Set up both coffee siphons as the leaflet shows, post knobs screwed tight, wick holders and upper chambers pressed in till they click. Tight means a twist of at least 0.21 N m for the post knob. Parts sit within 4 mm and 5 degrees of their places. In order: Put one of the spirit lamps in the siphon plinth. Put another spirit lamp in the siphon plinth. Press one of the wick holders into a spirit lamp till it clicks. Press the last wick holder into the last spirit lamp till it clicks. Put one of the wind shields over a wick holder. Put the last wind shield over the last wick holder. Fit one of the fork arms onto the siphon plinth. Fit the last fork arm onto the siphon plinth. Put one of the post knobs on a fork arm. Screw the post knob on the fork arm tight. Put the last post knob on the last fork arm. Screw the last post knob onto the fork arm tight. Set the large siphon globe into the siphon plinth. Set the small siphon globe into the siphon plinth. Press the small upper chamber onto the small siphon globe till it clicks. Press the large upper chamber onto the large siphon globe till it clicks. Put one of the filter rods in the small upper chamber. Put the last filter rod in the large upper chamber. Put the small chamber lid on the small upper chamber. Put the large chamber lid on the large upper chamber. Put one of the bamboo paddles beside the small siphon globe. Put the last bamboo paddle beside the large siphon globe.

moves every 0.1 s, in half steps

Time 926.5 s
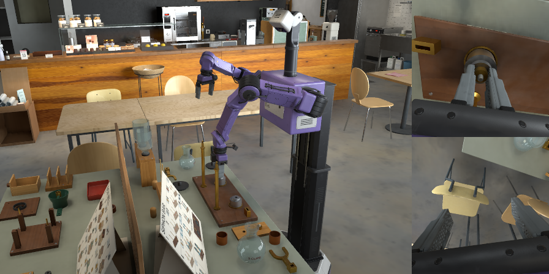C521 R495638764489599511429500429094e554618813 L515717663500600500529500404020e546594625

hold
hold
L500512500
L500504500e499504493
L500502500
hold
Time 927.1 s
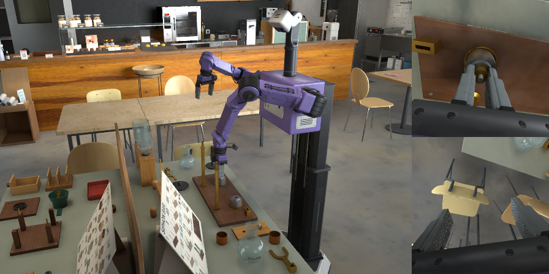C521 R495638764489599511429500429094e554618813 L515717663500600500529500404020e546594624

hold
hold
L500502500500500500518
hold
hold
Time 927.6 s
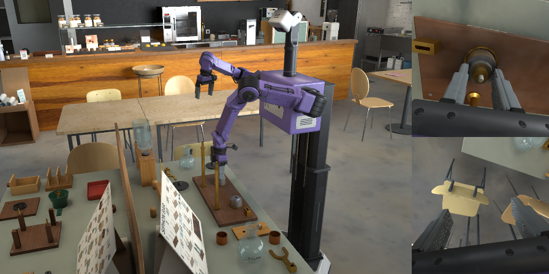C521 R495638764489599511429500429094e554618813 L515717663500600500528500404038e546594624

hold
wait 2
L501464499
L502430496
L506402480
L518400461e538422447
